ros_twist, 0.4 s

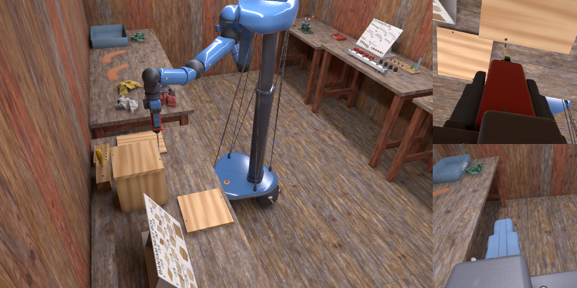R 408 -557 501, 67 -69 -27, -72 -70 0, 0. L 254 862 490, 0 1 -100, 59 -81 -1, 46. Base. Camera -384 1986 1300, 23 -77 -60, -95 -30 2

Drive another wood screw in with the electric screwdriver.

right_twist: {linear: {x: 0.000, y: 0.000, z: 0.000}, angular: {x: 0.00, y: 0.00, z: 0.00}}
right_gripper: {position: 0.000}
left_twist: {linear: {x: -0.001, y: -0.004, z: -0.040}, angular: {x: -0.02, y: 0.00, z: 0.00}}
left_gripper: {position: 0.036}
cmd_vel: {linear: {x: 0.000, y: 0.000}, angular: {z: 0.000}}
